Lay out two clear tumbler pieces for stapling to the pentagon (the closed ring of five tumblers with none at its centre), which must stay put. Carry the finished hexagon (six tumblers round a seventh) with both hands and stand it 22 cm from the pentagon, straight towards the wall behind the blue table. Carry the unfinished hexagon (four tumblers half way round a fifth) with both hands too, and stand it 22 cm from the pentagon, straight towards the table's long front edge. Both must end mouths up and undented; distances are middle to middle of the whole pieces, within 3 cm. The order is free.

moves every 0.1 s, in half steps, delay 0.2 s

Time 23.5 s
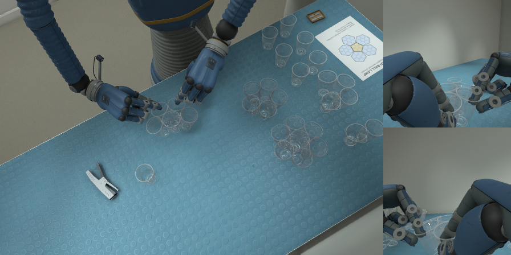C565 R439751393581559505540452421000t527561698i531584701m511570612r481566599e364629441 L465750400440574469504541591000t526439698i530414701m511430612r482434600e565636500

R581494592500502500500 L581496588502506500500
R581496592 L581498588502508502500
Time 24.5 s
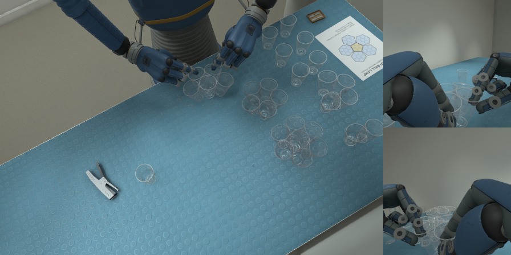C565 R473750430581559501536453420000t526560698i531584700m511570612r481566599e382629440 L499749436439574473509541591000t526439698i530414701m511430612r482434600e600637532

R579508590e586540502 L579508586502506502500
R574514585500500498500e586550502 L574516585
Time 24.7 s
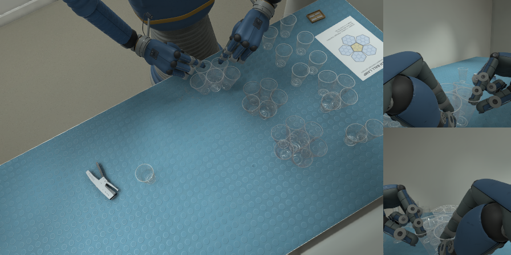C565 R483751440581559500535453419000t526561698i531584700m511570612r481566599e392633440 L509750445438574473510541591000t526439698i530414701m511430612r482434600e610640549

R566526573e572558497 L563528572502504500500
R550536558e562564495 L548538557
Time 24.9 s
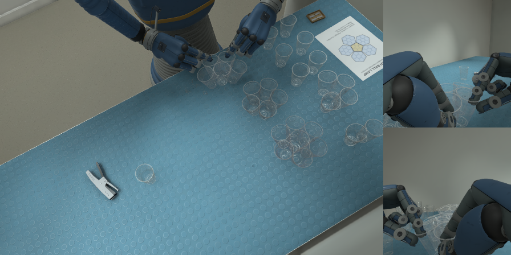C565 R488751445581559500534453419000t526560698i531584700m511570612r481566599e396634440 L514750451438574474511541591000t526439698i530414701m511430612r482434600e613642555

R531538538e542558495 L531542538
R518534523e530552498 L518538525
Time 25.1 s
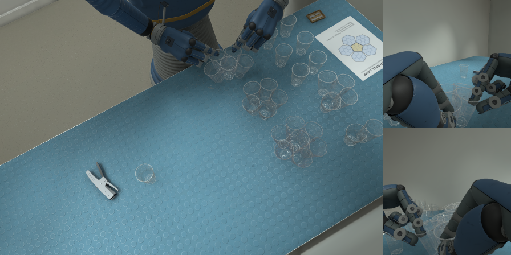C565 R495753453581559499534453419000t526560698i531584700m511570612r481566599e403639440 L521752458437574474511541590000t526439698i530414701m511430612r482434600e617646565

R509526513e516536497 L507530514
R505520510500500500500 L503522510
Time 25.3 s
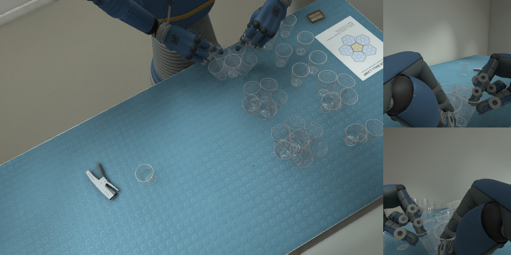C565 R498757457581559499534453419000t526560698i531584700m511570612r481566599e408645440 L524756462437574475512541591000t526439698i530414701m511430612r482434600e619648569

R500512506 L500512506
hold
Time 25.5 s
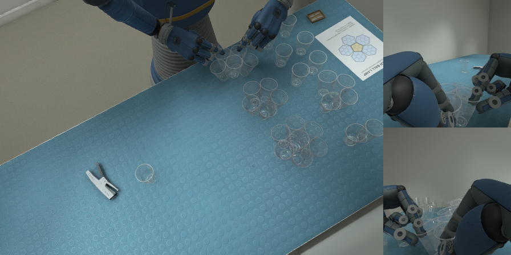C565 R500760458581558500534452419000t526560698i531584700m511570612r481566599e410649439 L526759463437574475512540591000t526439698i530415701m511430612r482434600e619650569

L498500502t502496499i501503499m500500499r500500499
hold
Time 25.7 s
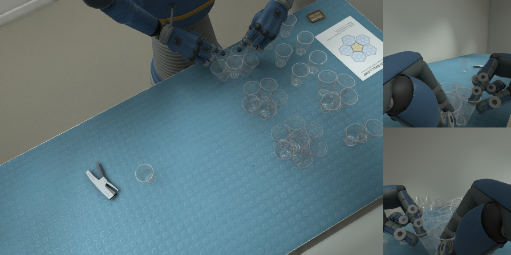C565 R500762458581558499533453419000t526560698i531584700m511570612r481566599e410651439 L526761464437574476512540591000t526439698i530415701m511430612r482434600e619650568

hold
hold
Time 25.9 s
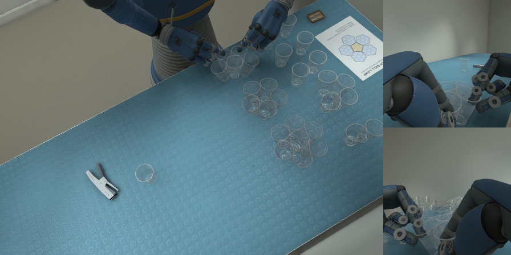C565 R500762458581558499533453419000t526560698i531584700m511570612r481566599e411651439 L526761464437574476512540591000t527438698i531414701m511430611r482434599e619650568

hold
R496498500 L494498500
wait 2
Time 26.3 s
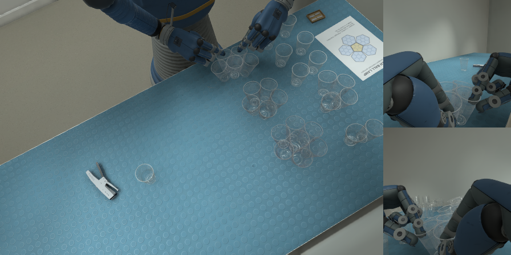C565 R500762458581558499533453419000t526560698i531584700m511570612r481566599e411651439 L526761464437574476512540591000t527438698i531414701m511430611r482434599e619650568

R496496500 L496498500
hold
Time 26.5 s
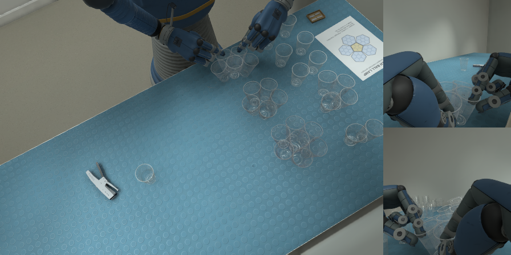C565 R500762458581558499533453419000t526560698i531584700m511570612r481566599e410651439 L526761464437574476512540591000t527438698i531414701m511430611r482434599e619650568

hold
Ri500497499 Lt500497499i500503499
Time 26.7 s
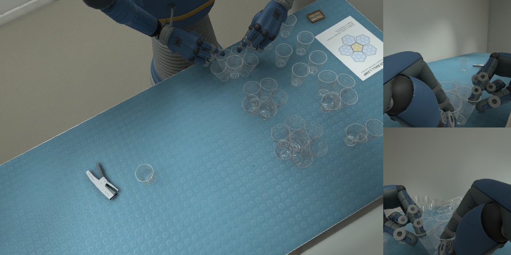C565 R500762458581558499533453419000t526560698i531584700m511570612r481566599e410651439 L526761463437574476512540591000t527438698i531414701m511430611r482434599e619650568

Rt500501500i500499500 Lt500499500i500501500
Rt500499500i500501500 Lt500501500i500499500
Rt500498500i500502500 Lt500502500i500498500
Rt500497500i500503500 Lt500503500i499496500
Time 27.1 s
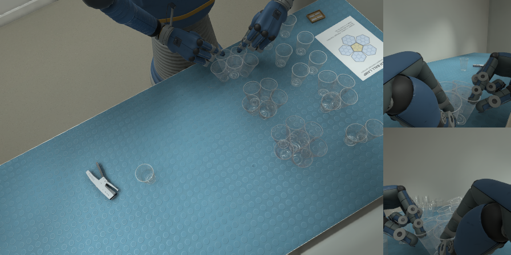C565 R499762458581558499533453419000t526560698i530585701m511570612r481566599e410651439 L526761463437574476512540591000t527439698i530414701m511430611r482434599e619650568

Rt500496500i499504500 Lt500504500i499496500
Rt500490500i498512500m500500503r500499503 Lt500510500i499489500m500500503r500501503
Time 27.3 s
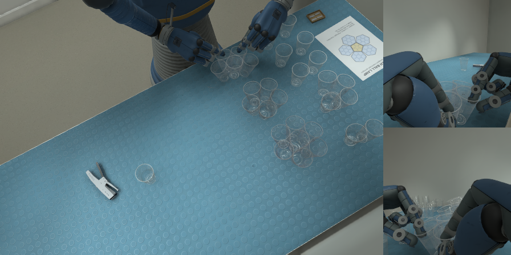C565 R499762458581558499533453418000t526558698i530586701m511570612r481566599e410651439 L526761463437574476512540591000t527440698i530412701m511430611r482434599e619650568

R498498502t500492500i498513500m500500505r500499505 Lt500508500i498486501r500501505
Rt500496500m500500504r500499506 Li499493500m500500504r500501506
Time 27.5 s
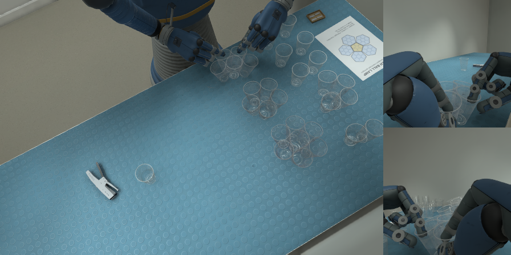C565 R499762458581558499533453419000t526556698i530588701m511570612r481566599e410651439 L526762463437574476512540591000t526443698i530410701m511430611r482434599e619650568

Ri500503500m500500503r500500504 Li500499499m500500504r500500504
R498498500500502500500m500500503r500500503
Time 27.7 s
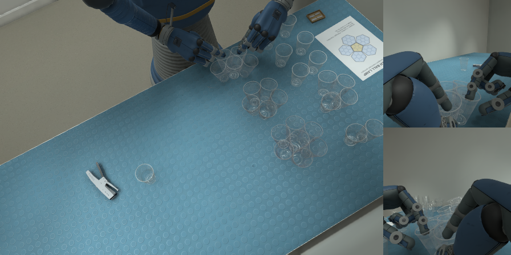C565 R499762458581558499534453419008t526550698i529598700m511570616r481565603e410651439 L526761463437574476512540591008t526449698i529400701m511430614r482436603e619650568

Lm500500503r500500501
R498496502 Lm500500502r500500501
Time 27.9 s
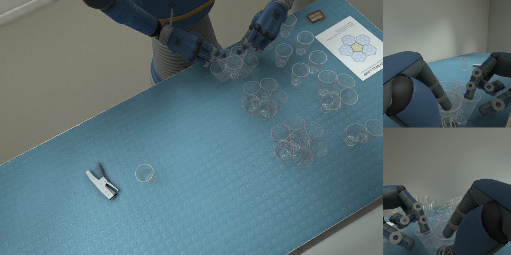C565 R500762458581558499533453419009t526550698i529599700m511570617r481565605e410651439 L526761463437574476512540591008t526449698i529401700m511430617r482436605e619650568

R496488504 L496488502
R494476506 L498476506
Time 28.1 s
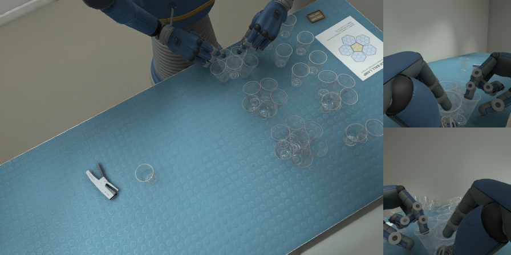C565 R500762458581559499533453418009t526550698i529599700m511570619r481565606e410651439 L526761463437574476512540591008t527450698i529401700m511430618r482436606e619650568

R491458509 L499458510
R489442511 L501444514
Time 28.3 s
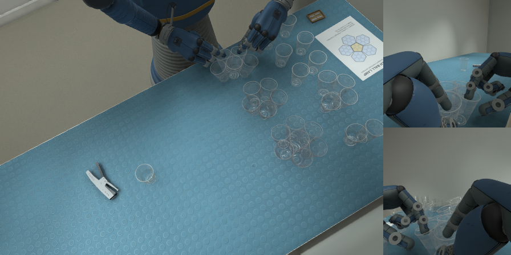C565 R499761458581559499533453418009t526550698i529599700m511570619r481565606e410650439 L526760464437574476512540591008t527450698i529401700m511430619r482436606e619649569

R485424509 L503424516
R480406507m500500501 L509406517e497458564
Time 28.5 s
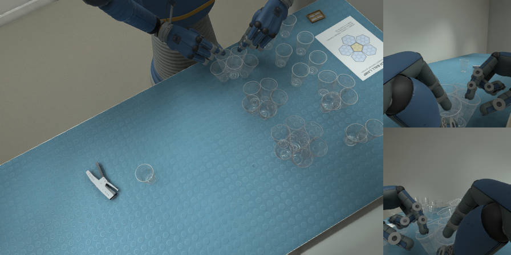C565 R499758459581559499533453418009t526550698i529599700m511570619r481565606e410648440 L526757464437574476512540591008t527450698i529401700m511430619r482435606e619648570

R474402496 L519402513e490446559
R467410482 L533410506e478422532
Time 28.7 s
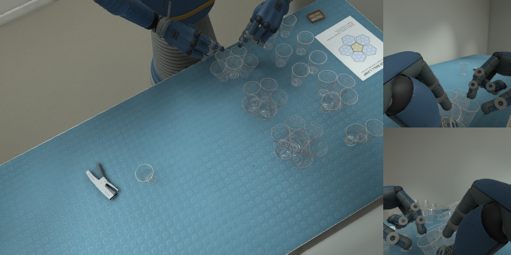C565 R497749460581559498533453418009t526550698i529599700m511570619r481565606e406638441 L527748466437574476512540591008t527450698i529401700m511430619r482435606e619643578

R468432472 L536430499e468410496
R472454474 L528452496e468420480
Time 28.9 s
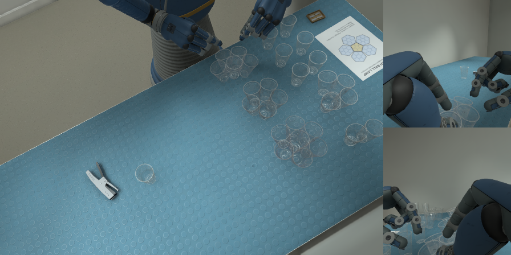C565 R495742459581559498533453418009t526550698i529599700m511570620r481565606e404633442 L529742467438574475512540591008t527450698i529401700m511430619r482435606e619642583

R483476483 L516474497e478450478
Le488474479
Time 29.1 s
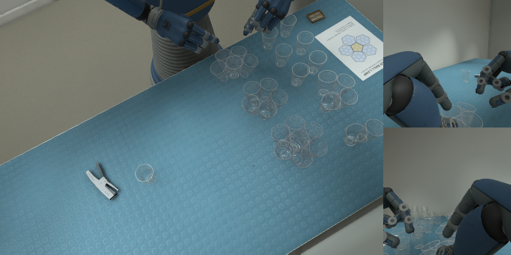C565 R492736456581559499533453418009t526550698i529599700m511570620r481565606e396622446 L533735467437574475511540591008t527450698i529401700m511430619r482435606e616632585

hold
L498496502
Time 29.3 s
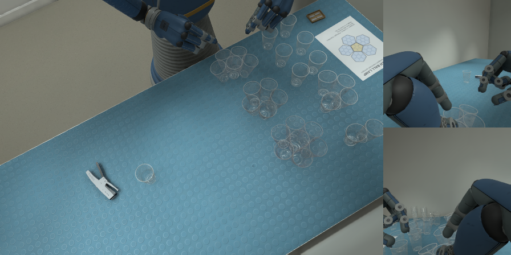C565 R491735455581559499533453418009t526550698i529599700m511570620r481565606e394621446 L534734466437574476512540591008t527450698i529401700m511430619r482435606e615629585

hold
hold
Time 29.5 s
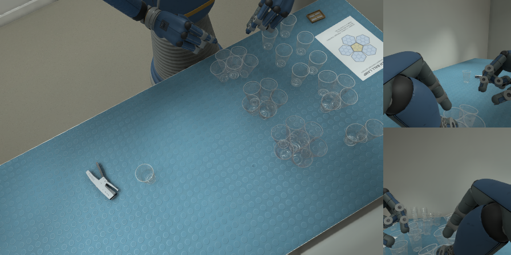C565 R491735455581559499533453418009t526550698i529599700m511570620r481565606e395621446 L534734466437574476512540591008t527450698i529401700m511430619r482435606e614629584

hold
hold
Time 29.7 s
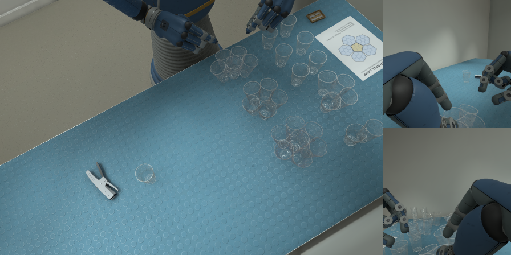C565 R491735455581559499533453418009t526550698i529599700m511570620r481565606e395621446 L534734466437574476512540591008t527450698i529401700m511430619r482435606e614628584

hold
hold
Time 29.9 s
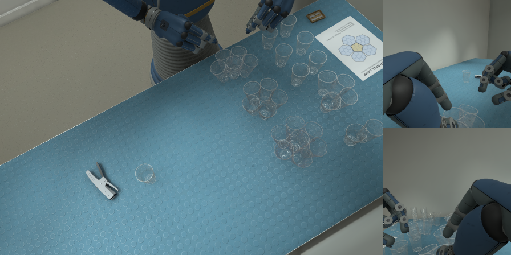C565 R491735455581559499533453418009t526550698i529599700m511570620r481565606e395621446 L534734466437574476512540591008t527450698i529401700m511430619r482435606e614628584

hold
hold
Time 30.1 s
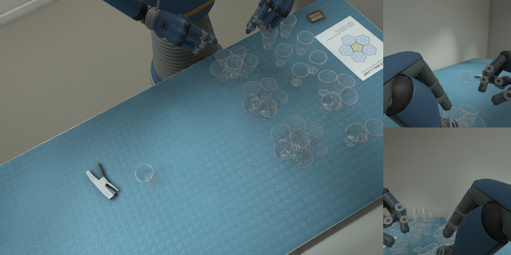C565 R491735455581559499533453418009t526550698i529599700m511570620r481565606e395621446 L534734466437574476512540591008t527450698i529401700m511430619r482435606e614628584

hold
hold
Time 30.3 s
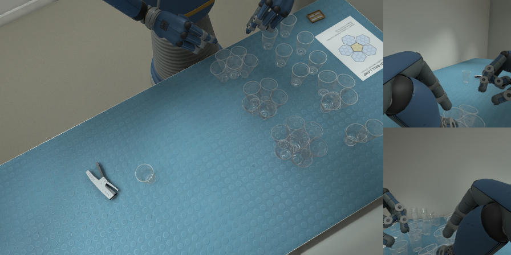C565 R491735455581559499533453418009t526550698i529599700m511570620r481565606e395621446 L534734466437574476512540591008t527450698i529401700m511430619r482435606e614628584

hold
hold
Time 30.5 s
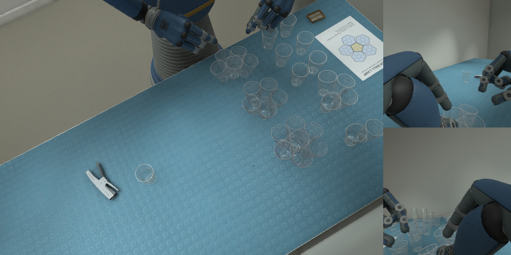C565 R491735455581559499533453418009t526550698i529599700m511570620r481565606e395621446 L534734466437574476512540591008t527450698i529401700m511430619r482435606e614628584

done
